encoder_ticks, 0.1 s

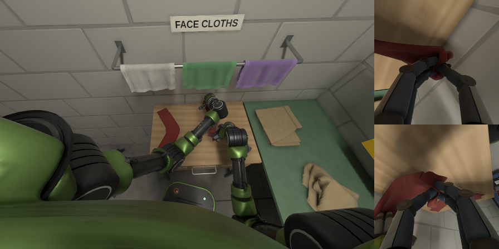R joints -18 -9 126 -8 -71 -138, 466 -68 927, 12 37 -92, -96 27 -2, 0, tips 0 -8 145, 12 4 146, -12 5 146. L joints -31 23 77 -63 -68 -90, 700 9 926, 55 7 -83, 59 67 45, 0, tips 0 7 145, 12 -6 147, -12 -5 147. Torso joints 648. Base. Head 14 60. Camera 102 8 1637, 48 12 -87, 24 -97 -1
1838,1944,3477,1961,1242,476,0,0,-8,145,12,4,146,-12,5,146,1696,2313,2921,1331,1273,1025,0,0,7,145,12,-6,147,-12,-5,147,648,0,0,2048,2206,2730

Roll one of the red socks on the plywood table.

1828,1944,3479,1951,1239,484,0,0,19,129,12,-16,135,-12,-16,135,1700,2305,2933,1335,1274,1020,0,0,-19,129,12,16,136,-12,15,135,648,-13,29,2048,2207,2730
